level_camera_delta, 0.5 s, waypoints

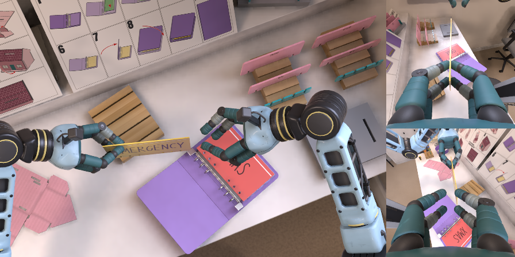R 44 1008 253, -82 58 -5, -1 9 100, 14, tips 19 -15 130, 19 15 131, -19 15 131, -19 -15 131. L -151 1071 250, 83 55 9, 11 -1 -99, 0, tips 19 5 130, 19 -7 130, -19 -7 130, -19 5 130. Base. Camera 1310, 1 96 26, 100 -1 0

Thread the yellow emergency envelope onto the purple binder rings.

R484498501510493496500t500501500i500500500m500501500r500500500 L506492491500505499500t500478486i500533476m500533477r500469477 B500500500
